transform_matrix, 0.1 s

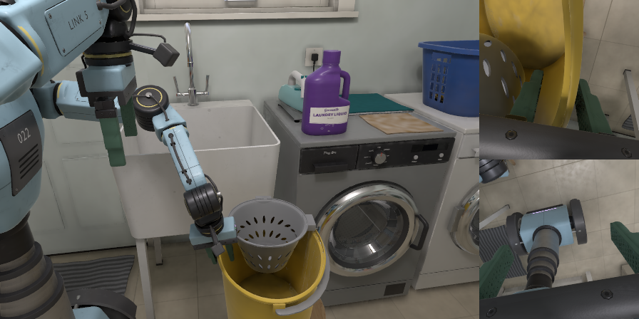R 336 -162 1077, 0 0 -100, 0 -100 0, 110. L 495 1 669, 21 15 -97, -97 13 -19, 36. Camera 447 -649 1264, 13 89 -43, 99 -15 -1
right matrix: 1.000 0.000 0.000 0.336 0.000 -1.000 0.000 -0.162 0.000 0.000 -1.000 1.077; gripper: 0.110
left matrix: -0.093 -0.973 0.211 0.495 -0.980 0.127 0.154 0.001 -0.177 -0.192 -0.965 0.669; gripper: 0.036

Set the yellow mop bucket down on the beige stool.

left matrix: -0.093 -0.973 0.212 0.493 -0.980 0.127 0.154 0.000 -0.177 -0.193 -0.965 0.673
